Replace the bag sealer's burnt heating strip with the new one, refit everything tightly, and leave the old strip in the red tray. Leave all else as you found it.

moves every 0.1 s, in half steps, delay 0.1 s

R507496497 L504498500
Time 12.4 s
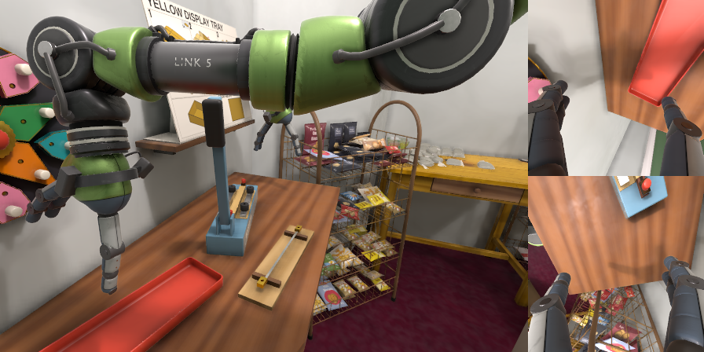C520 R514552462500600500410500544126t500425646i512574647m488574647e573466438 L438551324452588505579545458126t500575645i512426647m488426647e537487316

R507492497e494486502 L504494500
R507482497e494478502 L504484500e494480502
R506474500e494468502 L502474499e494472502
R506474500e494468502 L502476499e494472500
Re494476502 Le494480500
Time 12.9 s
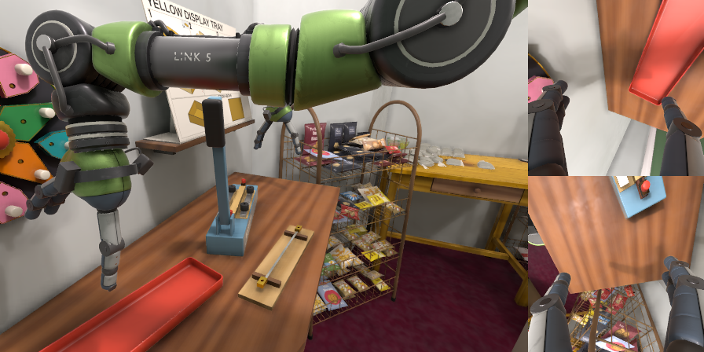C520 R514550462500600500410500544126t500425646i512574647m488574647e573464438 L438550324452588505579545458126t500575645i512426647m488426647e537485316

L504494500
hold
hold
hold
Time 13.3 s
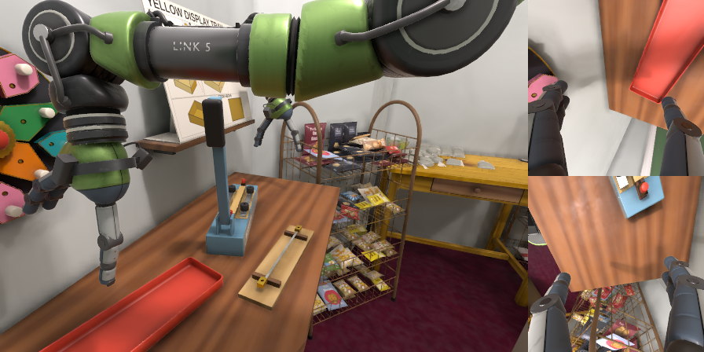C520 R514548462500600500410500544126t500425646i512574647m488574647e573461438 L438548324452588505579545458126t500575645i512426647m488426647e537483316

hold
R507496497500524500500t500503500i500497500m500497500 L530500509503498501500t500497500i500504500m500504500
R507496497500546500500t500511500i500489500m500489500 L560506521505494502500t500488500i500512500m500512500
R508496499500564500500t500512500i500488500m500488500 L599512535510490503500t500488500i500512500m500512500
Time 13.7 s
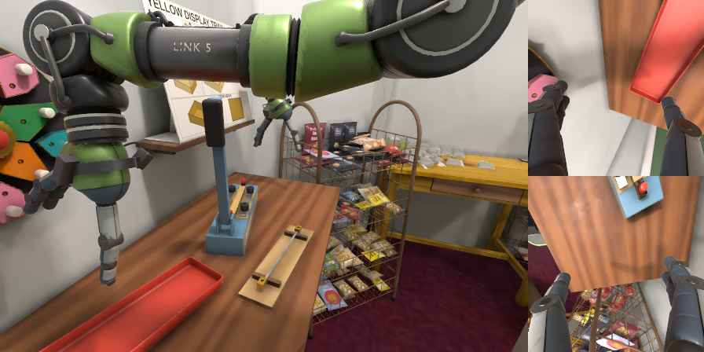C520 R514548462500600500411500546126t500426646i512573647m488573647e573462438 L439548324452588505579545458126t500575646i512427647m488427647e538484316

R509496501501568502500t500511499i500489499m500489499 L625516546514486503500t500489500i500511500m500511500
R511496500499570503500t500510499i500490499m500490499 L641516555516482502500t500489500i500511500m500511500
R510496498498570501500t500511500i500489500m500489500 L647518559518480501500t500489500i500511500m500511500
R507496497498570501500t500512500i500488500m500488500 L647516563519478499500t500489500i500511500m500511500
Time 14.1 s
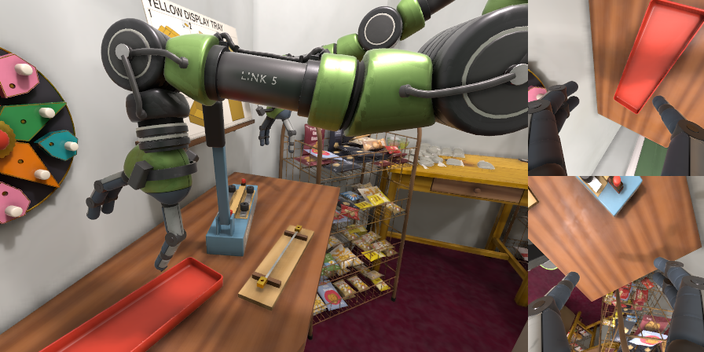C520 R514548462500600500435500576101t500440645i512558647m488558647e578468439 L458551331451587507581549467102t500560646i512441647m488441647e557497316

R506496498500570500500t500513500i500487500m500487500 L645518568518478497500t500489500i500511500m500511500
R511492500501566502500t500512500i500488500m500488500 L639516575517476493500t500489500i500511500m500511500
R524484501501566502500t500512500i500488500m500488500 L634514584516478491500t500489500i500511500m500511500
R546466503501576502500t500512500i500488500m500488500 L626512596513480490500t500489500i500512500m500512500
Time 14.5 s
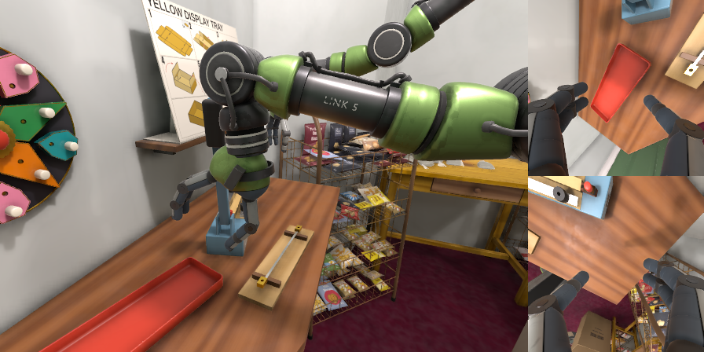C520 R515548462500600500471500596073t500454645i512544646m488544646e586476439 L482554343450586509585551484075t500547646i512455647m488455647e578505314

R570446502500588500500t500512500i500488500m500488500 L616510608508482488500t500489500i500512500m500512500
R596424502498598501500t500512500i500488500m500488500 L603508620505486487500t500488500i500512500m500512500
R615410501497604499500t500505500i500496500m500496500 L592506629503490486500t500488500i500512500m500512500
R625404499497604499500t500510498i500493499m500493499 L578506639500494485500t500495499i500504499m500504499
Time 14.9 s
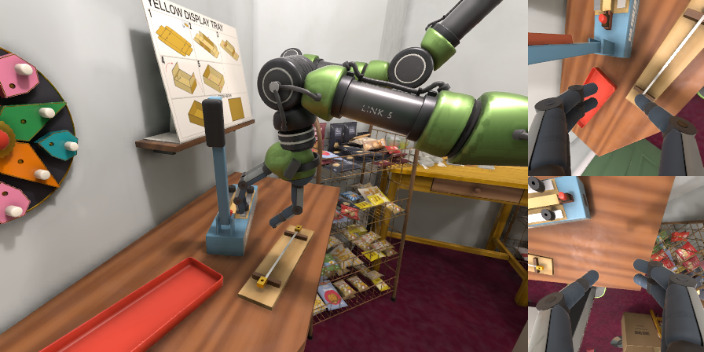C520 R524540462500600501520499598045t500468646i512531647m488531647e602491434 L503556361455589509589546496048t500534646i512468647m488468647e588506314

R623406499498600501500t500503500i500497500m500497500 L567506643498498486500t500483495i500513497m500513497
R603420499500584500500t500504500i500495500m500495500 L557508650496504484500t500495499i500504499m500504499
R578438500500564500500t500509498i500493499m500493499 L551508652495508487500t500485495i500512497m500512497
R548462500499538498500t500522492i500483495m500483495 L545508652495512487500t500505502i500498501m500498501
